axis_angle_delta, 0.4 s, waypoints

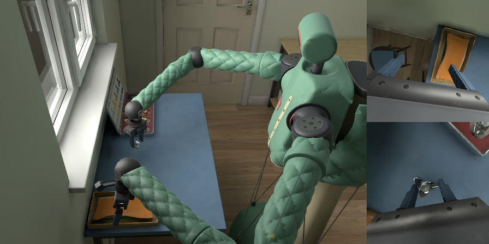R 816 -31 76, 0 0 -100, -52 -85 0, 51. L 748 475 212, 26 5 -97, 20 -98 0, 110. Base. Camera 427 1175 1217, 10 -77 -63, -99 -14 2

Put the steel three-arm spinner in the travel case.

right position: 6.9 -13.0 -0.3; rotation: -0.03 0.00 1.00 10.6; gripper: 4.1
left position: 0.0 0.0 0.0
base: 0.0 0.0 0.0
